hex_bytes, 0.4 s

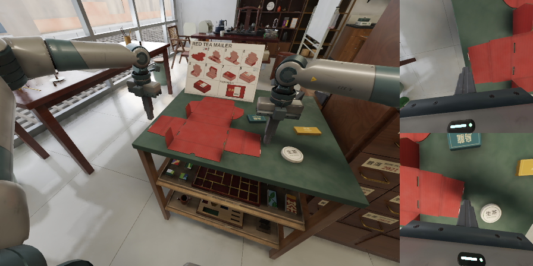R 259 400 424, 3 100 -1, 97 -3 -26, 0. L -229 399 580, -3 100 1, 93 3 -36, 0. Base. Head 13 41. Camera 433, 0 65 76, 100 0 0

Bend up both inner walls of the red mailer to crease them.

7DD7DF8EF7EC81D81DFFD8128078FB800800800FFF800800800800800
